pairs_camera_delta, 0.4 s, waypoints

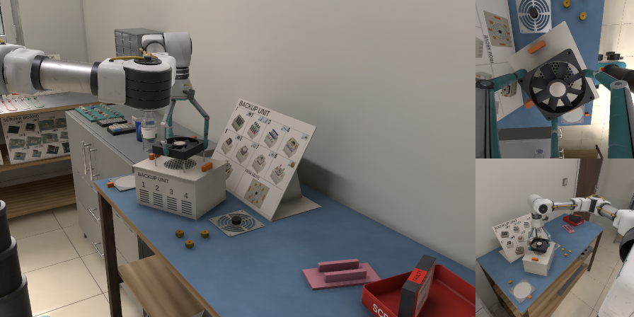R -171 -42 1426, -1 94 35, -100 -1 -1, 132, tips 0 -73 199, 61 35 200, -64 37 200. Base. Camera 1463, 1 -94 -35

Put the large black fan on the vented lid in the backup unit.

position x=+0 y=+11 z=+4 rotation rx=+0.1 ry=+0.4 rz=+0.1 grip=-15 thumb thumb_x=-2 thumb_y=+24 thumb_z=+1 index index_x=-20 index_y=-14 index_z=+0 middle middle_x=+31 middle_y=-24 middle_z=+0 | base forward=+0 left=+0 turn_left=+0.0
